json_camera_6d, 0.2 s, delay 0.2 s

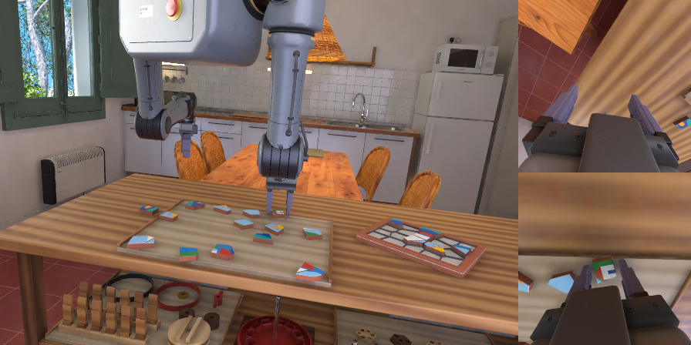R 63 120 1193, -8 97 23, 100 7 3, 52. L -304 -84 1505, -7 97 23, 26 24 -93, 94. Base. Camera 423, 7 -97 -23
{"right": {"position": [0.063, 0.120, 1.193], "rotation": [-0.014, -0.230, 0.973, 0.997, 0.071, 0.031], "gripper": 0.052}, "left": {"position": [-0.304, -0.084, 1.505], "rotation": [0.963, 0.005, 0.271, 0.262, 0.240, -0.935], "gripper": 0.094}, "base": [0.000, 0.000, 0.000]}

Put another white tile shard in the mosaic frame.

{"right": {"position": [0.063, 0.121, 1.193], "rotation": [-0.014, -0.231, 0.973, 0.997, 0.071, 0.031], "gripper": 0.034}, "left": {"position": [-0.304, -0.084, 1.505], "rotation": [0.963, 0.005, 0.271, 0.262, 0.240, -0.935], "gripper": 0.094}, "base": [0.000, 0.000, 0.000]}
